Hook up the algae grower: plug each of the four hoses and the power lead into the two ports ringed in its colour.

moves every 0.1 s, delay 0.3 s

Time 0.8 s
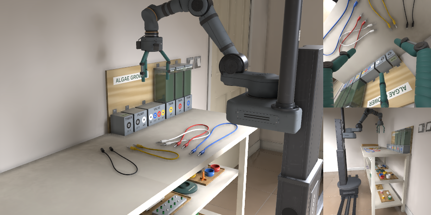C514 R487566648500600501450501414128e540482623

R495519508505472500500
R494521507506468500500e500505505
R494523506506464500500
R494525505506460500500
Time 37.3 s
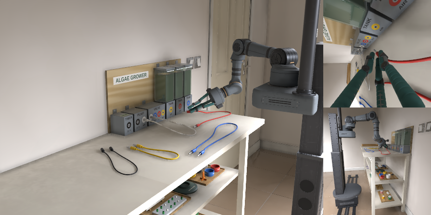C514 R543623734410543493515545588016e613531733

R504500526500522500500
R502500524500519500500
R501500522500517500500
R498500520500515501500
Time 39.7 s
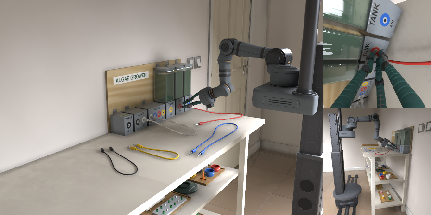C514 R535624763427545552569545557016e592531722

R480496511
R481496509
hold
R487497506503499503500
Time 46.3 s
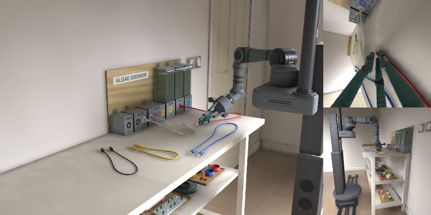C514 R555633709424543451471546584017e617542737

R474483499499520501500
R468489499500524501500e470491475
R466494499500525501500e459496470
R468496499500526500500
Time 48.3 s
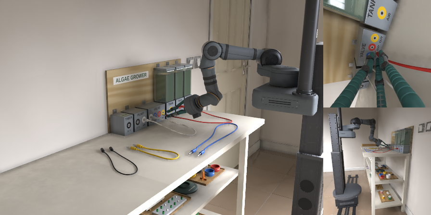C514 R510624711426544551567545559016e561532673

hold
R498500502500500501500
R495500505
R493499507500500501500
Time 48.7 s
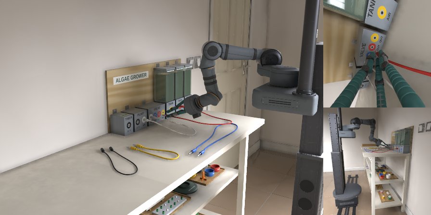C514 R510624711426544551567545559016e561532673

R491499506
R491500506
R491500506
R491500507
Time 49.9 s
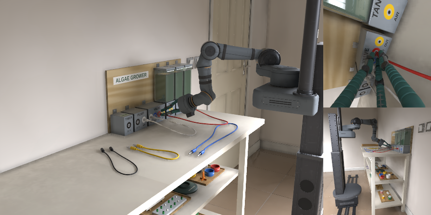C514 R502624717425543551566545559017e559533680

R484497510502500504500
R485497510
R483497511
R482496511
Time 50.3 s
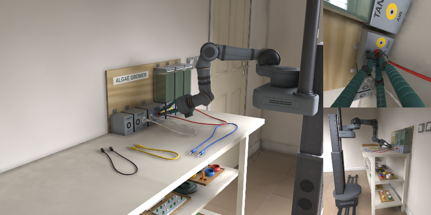C514 R500624718425541552566545560017e558535680

R483496510
R488497507
R494498503
R499499501
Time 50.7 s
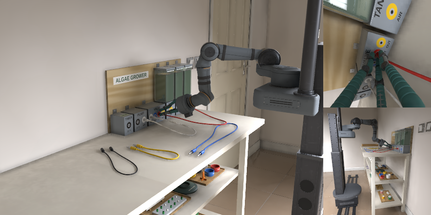C514 R500624718425541552566545560017e558534681

R502499499
R503500498
hold
hold
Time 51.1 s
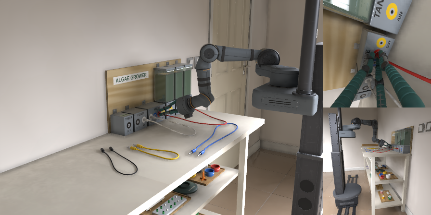C514 R500624718424538552565546561016e559536680

R503499498500500500513
hold
hold
hold
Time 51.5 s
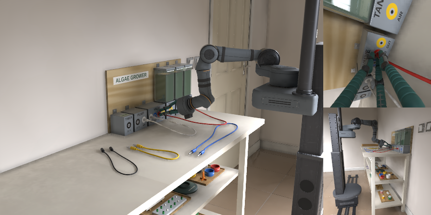C514 R500624718424538552564547561018e559537680

hold
hold
R502497499
R505490497
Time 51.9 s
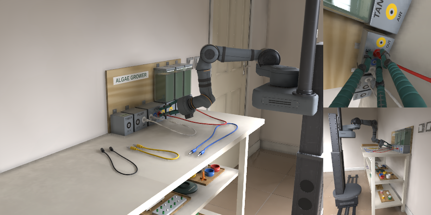C514 R500624718424538552564547561029e559536679

R509485491500498500500
R513483482500495500500
R518486469500489500500
R522492454500482500500e519492492
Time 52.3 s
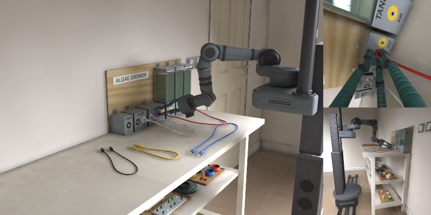C514 R503620716423538552564546561029e560533678

R524497445500477499500
R524500443500475499500
R522503444500474499500
R521505445500473499500
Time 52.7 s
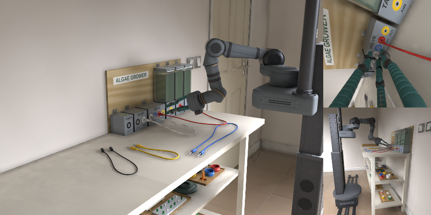C514 R512616698414539532548546575029e567528675

R521505447500472499500
R521505447500472499500
R520505449500472499500
R519506448500472499500
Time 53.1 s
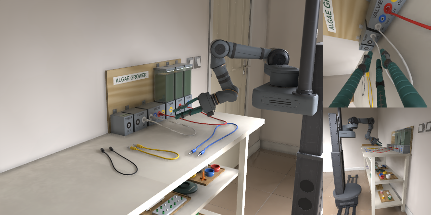C514 R522617675409540497517545588029e571531678

R520506447500472498500
R521506445500472498500
R521507443501472499500
R522509441501473499500
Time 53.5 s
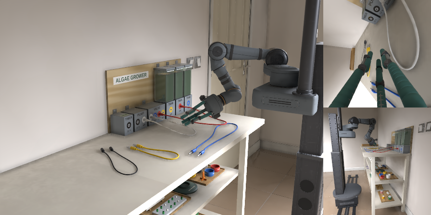C514 R530619653417542463483545588029e568534684

R520510444501476499500
R516510451500480499500
R510510464500486499500
R506511476500491499500
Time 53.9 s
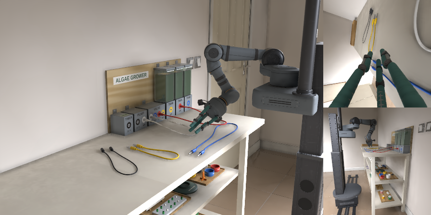C514 R540623629437543435452545576029e563536679

R503508487500495500500
R501504495
hold
hold
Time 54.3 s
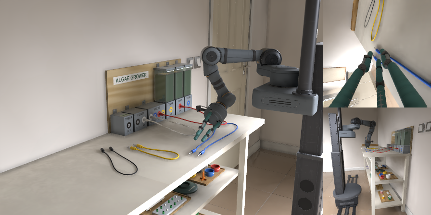C514 R543627617448544427442545568029e559539672

hold
R496500493
R492501484
R487505476
R485509473500499500500
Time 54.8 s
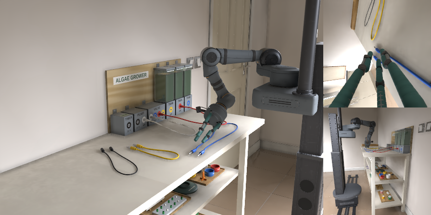C514 R543627617448544427442545568029e559539670

R488511479
R493512488
R498511495
R499508498
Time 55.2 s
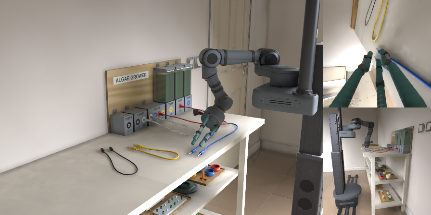C514 R537630607449544426441545567029e556542658

hold
hold
R500503500501501500494
R500503500501501500490
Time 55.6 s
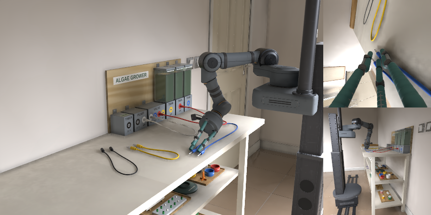C514 R536633605449543426441545567029e556545656

R499503501501500499490
R498502501500500500478
hold
hold
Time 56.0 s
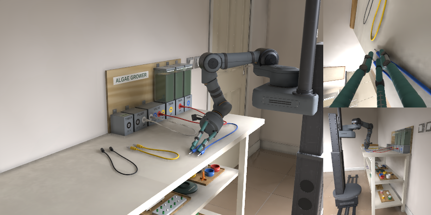C514 R537634604449544426441545567019e556545656

hold
hold
hold
R500499501
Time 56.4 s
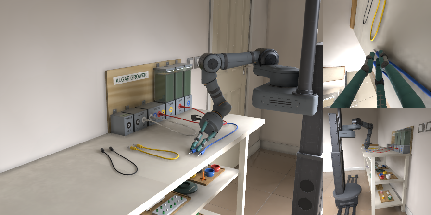C514 R536634604449543426441545567017e556545656

R500493501
R501485503500500500500
R503481516500503500500
R505481532500507500500
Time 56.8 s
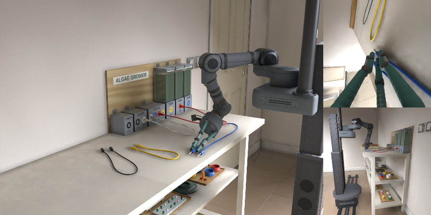C514 R536634605449544426441545568016e556544656

R507483547500510500500
R509485558499512500500
R510488562499513500500
R511490563500514500500
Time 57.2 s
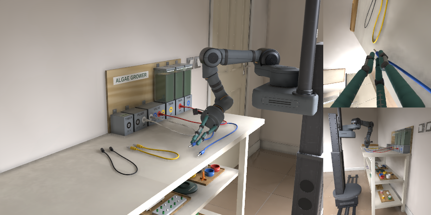C514 R538626614444545431446544572016e560537666

R511492564500516500500e537493553
R511494564500517500500e546492546
R511494565500518500500e549489540
R511494565500518500500e547491537
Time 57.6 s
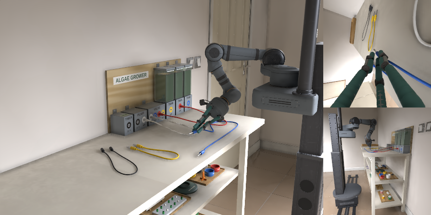C514 R542621641430544444463545581016e571534691

R511496565500519500500
R510497566501520500500
R510497566501520500500
R511497565500520500500
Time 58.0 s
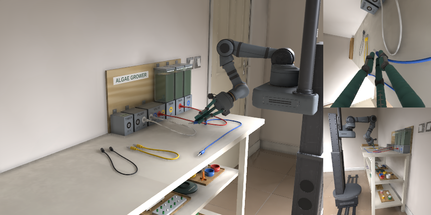C514 R546618669418544464485545588016e591530708

R511498566500520500500
R511499567500520500500
R511500566500520500500
R511499566501520500500
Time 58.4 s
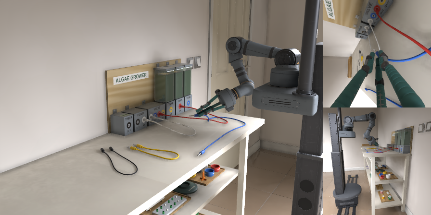C514 R551617698411544490512545589016e605528719

R511500566501519500500
R510501565500518500500
R509503566500518500500
R508503564500517499500
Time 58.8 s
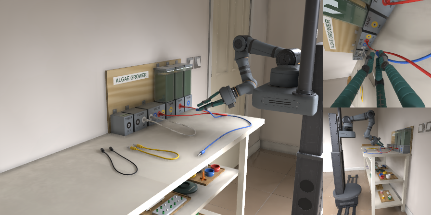C514 R555617727411544516537545582016e614526725

R506505563500515499500
R505506560500514500500
R502507551501512500500
R500507540501509500500
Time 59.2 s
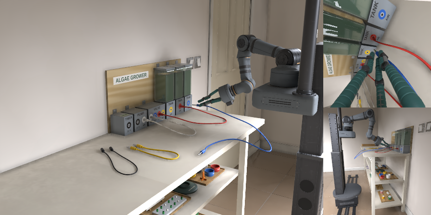C514 R559618755418544537556545570016e619527730

R496507527500506499500
R495507517500504499500
R496504507
hold
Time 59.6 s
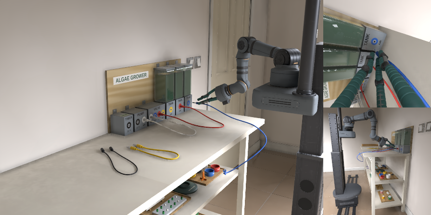C514 R560621776425543550566545560016e619530734

hold
hold
hold
hold
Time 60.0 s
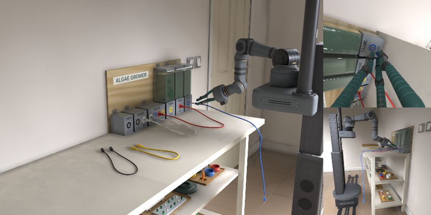C514 R559623779427544552568544559016e618531734

hold
hold
hold
hold
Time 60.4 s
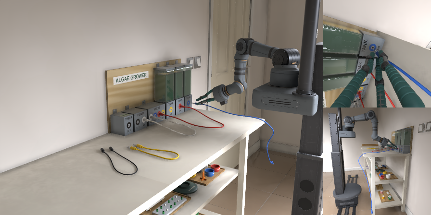C514 R558623779426544551568544559016e618531734

hold
hold
hold
hold
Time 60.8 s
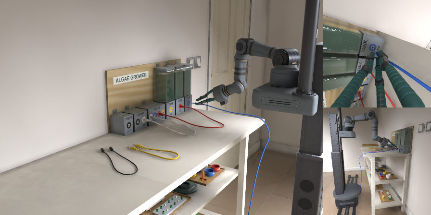C514 R558623779426544551568544559016e618531734

hold
hold
hold
hold
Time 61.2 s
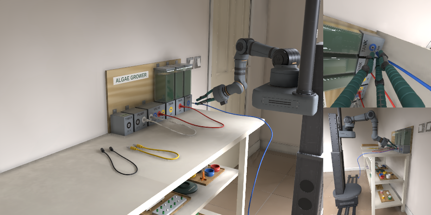C514 R558623779426544551568544559016e618531734

hold
R500501501
R497502502499500500500
R494503503
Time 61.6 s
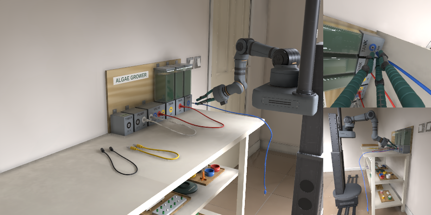C514 R558623779426544551568544559016e618531734

R492502505
R491501506
R491500506
R492500506
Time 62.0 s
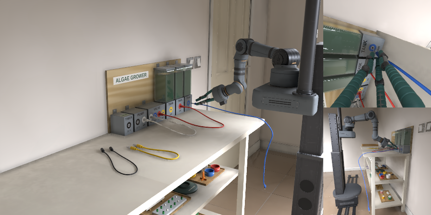C514 R557624780426545551568545558016e617532734

R490499507
R488499507
R486499508
R483498509
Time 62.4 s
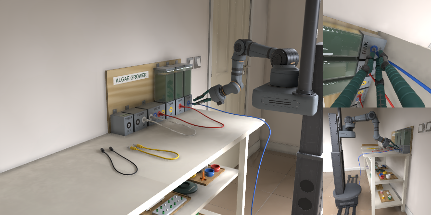C514 R553624783426545551568545559016e614533734

R481498511
R478497512
R476497514
R477497513
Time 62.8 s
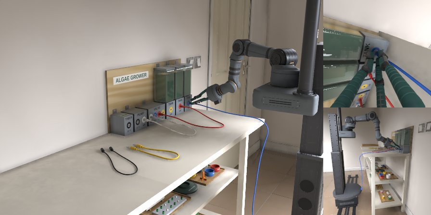C514 R550624785427547551569545558016e612533734

R481496509
R481496508
R487497506
R492498503
